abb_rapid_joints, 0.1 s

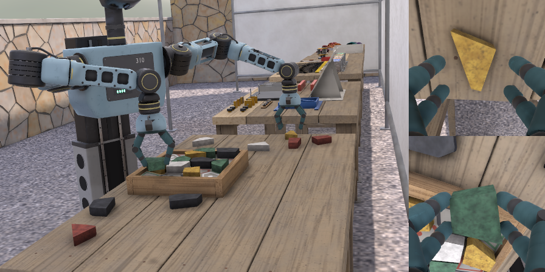R joints 103 45 -108 116 -86 78 18, 417 -141 113, 1 0 -100, -62 -78 -1, 43, tips 19 -33 131, 19 26 131, -19 33 131, -19 -35 131. L joints 63 110 -87 89 101 -68 11, 259 640 53, 0 -1 -100, -83 -57 1, 64, tips 19 40 131, 19 -40 131, -19 -40 131, -19 40 131. Torso joints 685. Base. Camera 1558 -927 464, -74 63 -21, 66 75 -7
T_ROB_R: MoveAbsJ [103.0,45.1,-107.7,116.0,-86.0,78.1,17.7], vmax, fine, tool0;
T_ROB_R: g_MoveTo 43.1;
T_ROB_R: Set_thumb [18.6,-33.0,130.7];
T_ROB_R: Set_index [18.6,26.3,130.7];
T_ROB_R: Set_middle [-18.6,33.1,130.9];
T_ROB_R: Set_ring [-18.6,-34.7,130.9];
T_ROB_L: MoveAbsJ [63.2,110.5,-87.5,88.9,100.6,-67.8,10.9], vmax, fine, tool0;
T_ROB_L: g_MoveTo 64.3;
T_ROB_L: Set_thumb [18.5,40.4,131.0];
T_ROB_L: Set_index [18.6,-40.1,131.1];
T_ROB_L: Set_middle [-18.6,-39.7,131.4];
T_ROB_L: Set_ring [-18.6,39.5,131.2];
Set_torso [684.8];
Set_base [0.0,0.0,0.0];

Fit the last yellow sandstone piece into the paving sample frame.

T_ROB_R: MoveAbsJ [104.1,45.6,-108.3,124.8,-86.4,77.6,46.9], vmax, fine, tool0;
T_ROB_R: g_MoveTo 28.6;
T_ROB_R: Set_thumb [18.6,-27.1,130.1];
T_ROB_R: Set_index [18.6,16.9,128.3];
T_ROB_R: Set_middle [-18.6,23.8,129.3];
T_ROB_R: Set_ring [-18.6,-24.5,129.1];
T_ROB_L: MoveAbsJ [63.0,110.2,-87.2,88.9,100.1,-68.2,11.4], vmax, fine, tool0;
T_ROB_L: g_MoveTo 64.7;
T_ROB_L: Set_thumb [18.5,40.6,131.7];
T_ROB_L: Set_index [18.6,-40.7,131.1];
T_ROB_L: Set_middle [-18.6,-40.0,131.3];
T_ROB_L: Set_ring [-18.6,39.8,131.2];
